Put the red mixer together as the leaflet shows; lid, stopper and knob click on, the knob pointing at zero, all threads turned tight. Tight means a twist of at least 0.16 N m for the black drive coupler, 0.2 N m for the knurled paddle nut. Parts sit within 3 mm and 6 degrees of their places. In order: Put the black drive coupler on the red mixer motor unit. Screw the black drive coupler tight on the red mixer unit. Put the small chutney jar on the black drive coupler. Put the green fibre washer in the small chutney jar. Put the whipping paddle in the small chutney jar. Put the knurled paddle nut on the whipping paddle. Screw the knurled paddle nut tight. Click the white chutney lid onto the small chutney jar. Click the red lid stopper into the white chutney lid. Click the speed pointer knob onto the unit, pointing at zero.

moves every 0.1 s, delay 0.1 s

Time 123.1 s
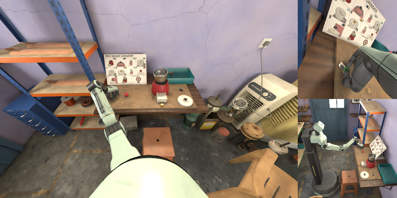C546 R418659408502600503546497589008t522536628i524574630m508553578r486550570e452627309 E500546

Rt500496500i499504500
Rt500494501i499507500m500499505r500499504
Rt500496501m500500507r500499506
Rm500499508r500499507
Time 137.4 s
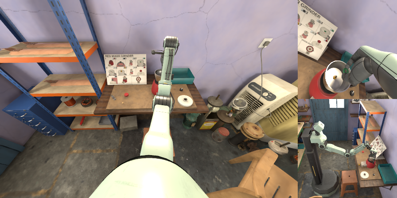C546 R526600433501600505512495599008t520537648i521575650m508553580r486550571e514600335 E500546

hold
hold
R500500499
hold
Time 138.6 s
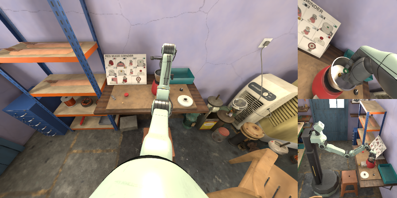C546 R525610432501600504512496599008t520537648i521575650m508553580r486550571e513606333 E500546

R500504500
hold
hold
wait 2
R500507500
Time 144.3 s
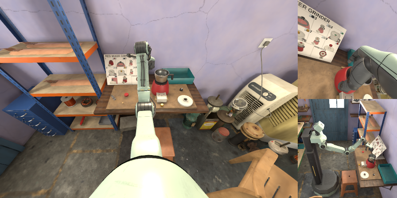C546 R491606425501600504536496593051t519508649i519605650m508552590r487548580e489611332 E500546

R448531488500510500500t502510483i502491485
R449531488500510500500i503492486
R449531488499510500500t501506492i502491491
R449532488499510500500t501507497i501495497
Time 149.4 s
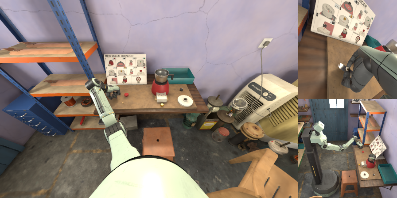C546 R424653404502600503554496584007t522536629i524572631m508553579r487550571e452628308 E500546

R519497487500473500500r500501499
R521497486500469500500
R524497485499467500500
R524497485499467500500
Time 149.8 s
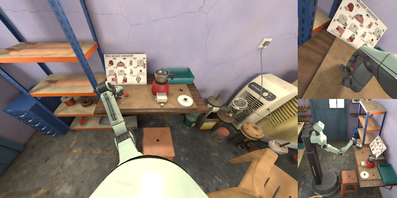C546 R432652398501600504513496599007t522536629i524572631m508553578r487551569e463641301 E500546

R521499486499470501500
R517501488499475501500
R511504493499485500500
R504506498499495500500
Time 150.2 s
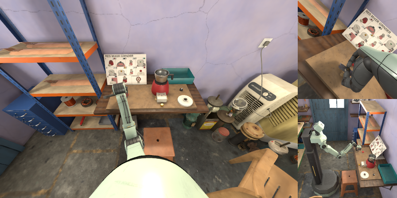C546 R441651392499600504472496596007t522536629i524572631m508553578r487551569e476647298 E500546

R500506500
hold
hold
hold
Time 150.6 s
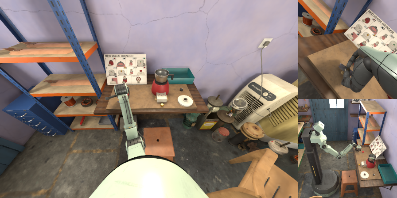C546 R441653392499600503470497595007t522536629i524572631m508553578r487551569e477648297 E500546

R500500500
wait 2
R500507500
R499514500
R499514500
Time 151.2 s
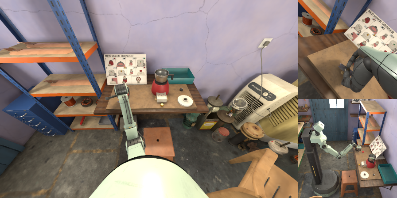C546 R441655392499600503470497595007t522536629i524572631m508553578r487551569e477648297 E500546

R500509500
R500504500
hold
hold
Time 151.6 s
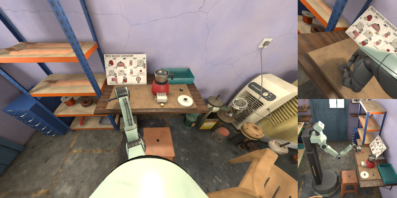C546 R441659392499600503470497595007t522536629i524572631m508553578r487551569e478650295 E500546

R500501500t500501499i500498499
Rt501500500i500499500
Rt500499500i500501500
hold
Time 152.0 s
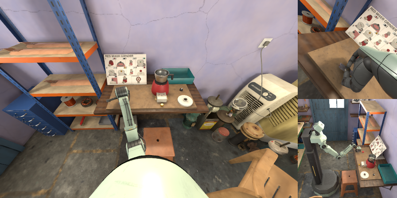C546 R441659392499600503470497595008t522536629i524572631m508553578r487551569e478650295 E500546

Rt500498500i500502500
Rt500498500i500502500
Rt500495500i499505500m500500501r500500501
Rt500493500i499509500m500499505r500498505
Rt500495500m500500507r500499506
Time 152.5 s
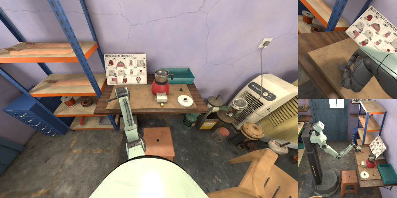C546 R441659392499600503470497595012t522533629i524575631m508553579r487551569e478650295 E500546

Rt500499500m500500507r500499507
Rm500500506r500499505
Rr500499504
R500494500
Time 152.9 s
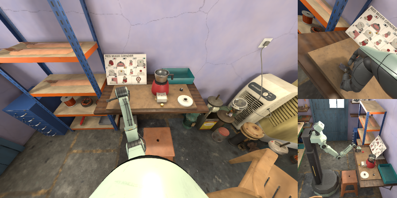C546 R441659392499600503470497595020t522529629i523583631m508553587r487549577e478650295 E500546

R500484500m500500501
R500477500
R500475500
R500479500
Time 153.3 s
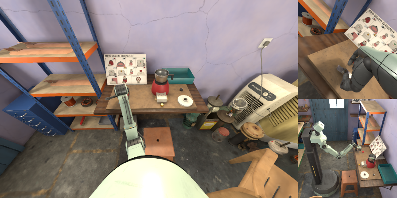C546 R441653392499600503470497595019t522529629i523583631m508552589r487548579e477648297 E500546

R500486500
R500493500
R500497500
R500498500
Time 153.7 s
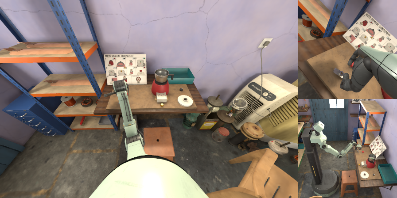C546 R441647392499600503470497595019t522529629i523583631m508553589r487548579e476645301 E500546

hold
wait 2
Rt500499502i499501502
Rt501493510i498510511
Rt501479519i497525518
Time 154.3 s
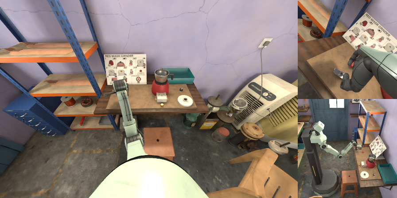C546 R441646392499600503470497595020t522529629i523584632m508553589r487548579e476645301 E500546

Rt502467517i498533514
Rt500468508i499526505
Rt497480500i500513500
Ri500507499
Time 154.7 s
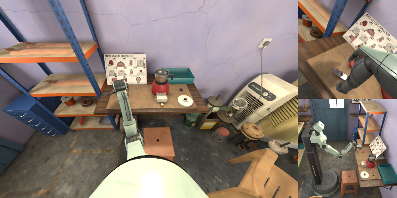C546 R441646392499600503470497595069t524497649i520618649m508553589r487548579e476645301 E500546

Rt497496499
hold
Rt499500500
R500501500t500509501i500496501
Rt500513501i500493501
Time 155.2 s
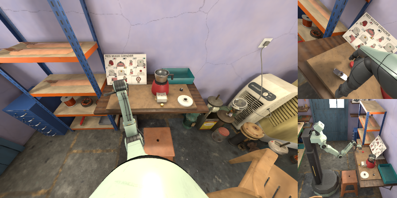C546 R441646392499600503470497595082t519488647i519625648m508553589r487548579e476645301 E500546

R500502500t500514501i500491501
R500502500501500500500t500512500i500491500
R500502500t500511500i500490500
R500502500t500511500i500490500
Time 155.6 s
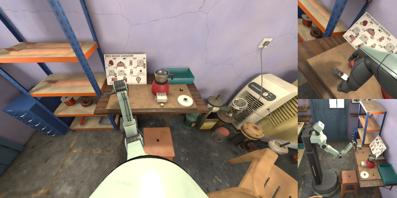C546 R441647392499600504470496595061t520504649i520614650m508553589r487548579e476646300 E500546

Rt500511500i500490500
R500502500t500511500i500489500
R500502500501500500500t500510500i500489500
R500502500t500509500i500489500
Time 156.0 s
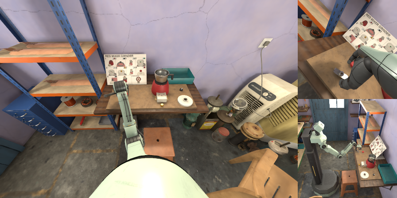C546 R441648392499600504470496595041t520517649i520601650m508553589r487548579e476646300 E500546

Rt500508500i500489500
R500502500t500507500i500489500
R500502500501499499500t500502500i500496500
R500502500t500502500i500496500
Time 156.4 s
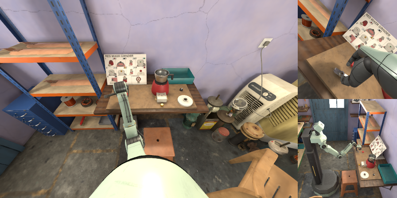C546 R441648392499600505470495595023t519528649i520587650m508552589r487548579e476647299 E500546

hold
R500501500t500505499i500494499m500500497r500500497
R500502500t500501500i500498500m500500501r500500501
R500502500t500502500i500498500m500500501r500500501
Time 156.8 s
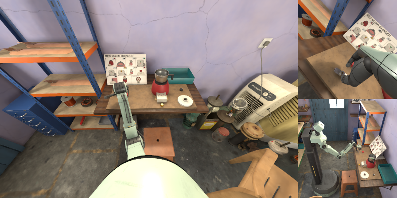C546 R441649392500600506469495595019t520530649i520583650m508552588r487548579e476647298 E500546

R500506500501500500500t500505499i500496499m500500498r500501498
R500512500t500501500i500499500m500500501r500500501
R500512499t500497500i500501500r500500501
R500508500
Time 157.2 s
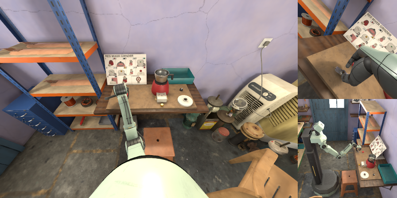C546 R441652392500600506469494595013t520534648i520580649m508552587r487549578e477648297 E500546

R500504500
R500502500
hold
hold
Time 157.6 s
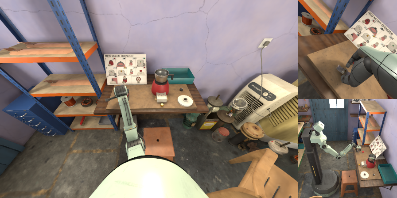C546 R441655392500600506469494595019t519529648i520582650m508552590r487549580e477649295 E500546

hold
R500500499499501500500
R499500499498502499500t500501500
Rt500505500i500497500
Rt500508500i500493500
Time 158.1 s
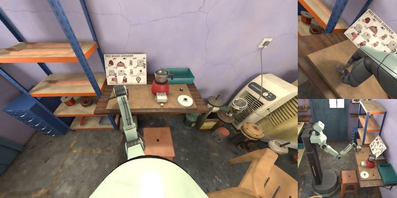C546 R440655392501600505471496595018t519530648i520582650m508552590r487549580e477649296 E500546

Rt500510500i501490500
Rt500501500i500499500m500500499
Rt500503499i500498499m500500497r500500497
Rt500504498i500499499m500499496r500500496
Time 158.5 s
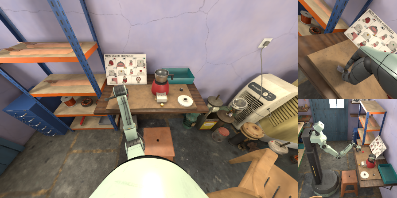C546 R440655392501600505471496595009t519536649i521576650m508552589r487549580e476649296 E500546

Rt501506499i501496499m500500496
Ri500498500m500500496r500500497
Rm500500496r500500497
R500499500t500506499i500497500m500500496r500500497
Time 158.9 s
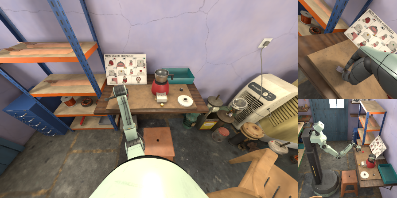C546 R440655392501600505471496595007t520537648i521574649m508552584r487549575e476649296 E500546

R500490501t500507498i500496499m500500496r500501497
R502481502i501495499m500500496r500501497
R508475504500501500500i501494499m500500496r500501497
R515473507t501503500i501496499m500501498r500501497
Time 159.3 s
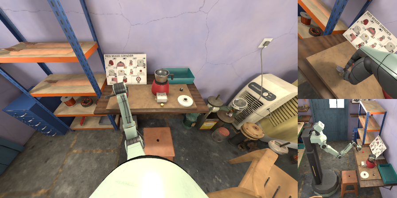C546 R441649392501600505471496596005t519539648i521574650m508552579r487550571e476647298 E500546

R528471514500503501500t500501500i500498499m500501500r500501499
R539469519500504501500m500501503r500500502
R544468522499505500500t501503500m500500503
R546468522499505500500i500498500m500500503r500499503
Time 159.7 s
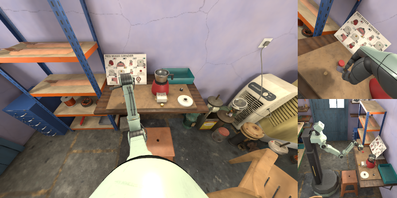C546 R455636399500600505476495597007t519538648i521574649m508553579r487550570e480641307 E500546

R546468522500505500500
R545467522501505500500
R545467522501505500500t500504499i501496499
R546467523500505500500i501495499m500500499r500501499
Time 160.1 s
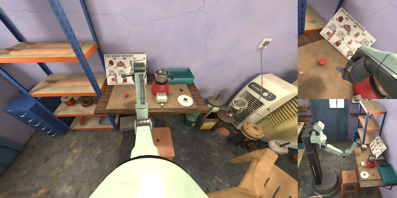C546 R475621409500600505483495598006t520539649i521575650m508553581r487549573e489630319 E500546

R545468523500505500500t500505498i501494498m500500498r500501498
R545468522501505500500t500506498m500500497r500501497
R546471522501505500500m500501497r500501497
R547475523501505500500t500507498m500501497r500501497
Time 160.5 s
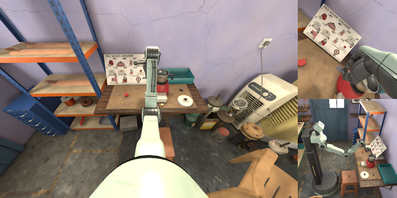C546 R496607419500600504491496599005t520539648i521573649m508553579r487551570e499617329 E500546

R549482524501505500500i501494499
R550490524501505500500
R542499521501505500500
R531506516501504500500
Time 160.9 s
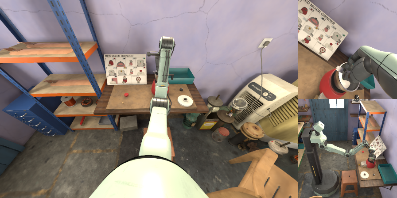C546 R518600430500600504498496600006t519539648i521574650m508554577r487551568e511603334 E500546

R518514509
R508520504
R502519501
R500511501t501503500i500496499
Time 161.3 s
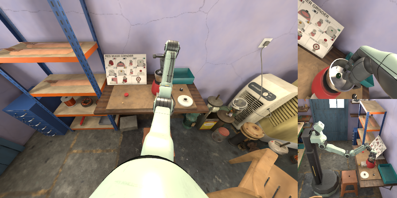C546 R525607433500600504501496600005t519539648i522574650m508554577r487551568e516602334 E500546

R499506500501501500500t501502500i500498499m500499502r500499502
R499503500m500499503r500499503
Rm500499504r500499504
Rt501504499i500497499
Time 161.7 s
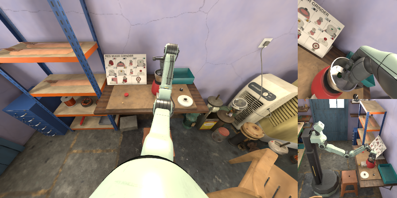C546 R525609433500600505501495600006t520539649i521574650m509553579r487550570e515605333 E500546

hold
hold
R502506498503503504500
R504513497505506508500t500503499m500500502r500499501
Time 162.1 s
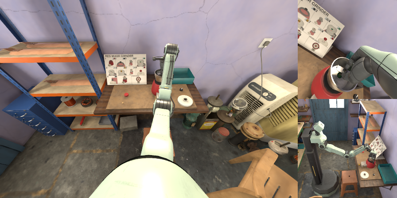C546 R525610433499600506502494600006t520539649i521574649m509553581r487550572e515605333 E500546

R503514498503505507500
R501510500
R499508500
R499509499
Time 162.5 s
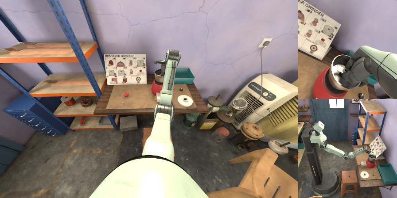C546 R526615433492599510508490599005t520539648i521574649m509553582r487549573e517612329 E500546

R500510500
R500510501t500504499i501494499m500500499r500501499
R500505500t500505499m500500498
Rr500501499
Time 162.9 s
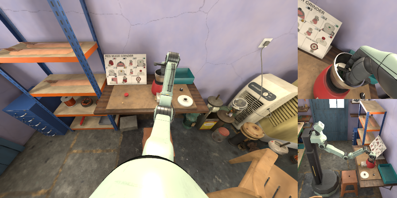C546 R525618433492599510508490599004t519540648i521573649m509553582r487550572e517614328 E500546

Rt501504499i501495499m500500498r500500499
Rt501505499i501494499m500501498r500501498
Rm500500498
Rt500502499i500497499m500500499
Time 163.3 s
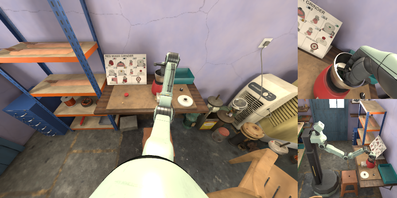C546 R526618433492599510508490599003t519541648i522573650m509553579r486551570e516614328 E500546

Rt500499500i500501500m500499501r500499502
Rr500499502
Rt500499500i500501500
Rt500498500i500501500
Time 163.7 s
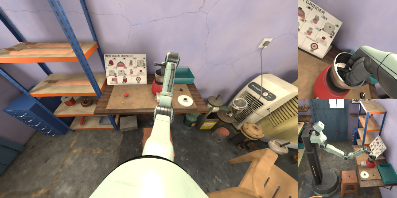C546 R526618433492599510508490599004t519540648i521574650m509552580r486550571e516614328 E500546

Rt500497500i500502499
Rt500497500i499503499
Ri499502500
hold
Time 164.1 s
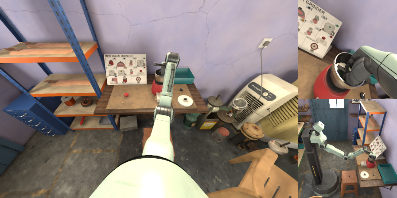C546 R526618433492599510508490599008t519537648i521577649m509552580r486550571e517614328 E500546

Ri500499500
R500495501
R500486501
R500475500
